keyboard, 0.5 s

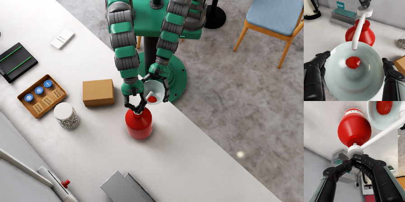R -67 1237 543, 12 88 -46, 97 0 25, 0, tips 0 -4 145, 12 4 144, -12 6 146. L -1 1316 654, -28 64 -71, -93 0 36, 124, tips 0 74 146, 12 -64 148, -12 -70 148. Camera 2393, 0 91 43, 100 0 0

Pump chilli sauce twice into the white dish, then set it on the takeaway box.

L> x14 middle 0 -2 -1
